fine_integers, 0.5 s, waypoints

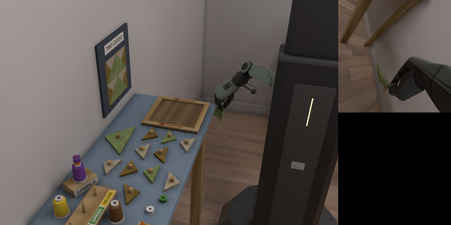R 389 384 585, 32 15 -94, -57 82 -7, 0, tips 20 43 149, 22 66 151, 8 54 76, -14 51 68. Base. Camera -1349 119 1603, 81 26 -52, 31 -95 -1
38900,38421,58544,-8542,26534,599,0,1961,4308,14894,2183,6580,15081,825,5425,7578,-1356,5149,6764,0,0,0

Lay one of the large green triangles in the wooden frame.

38877,38429,70258,-8542,26540,599,0,2056,5123,14679,2311,5765,14829,826,5338,7632,-1351,5065,6818,19,0,2
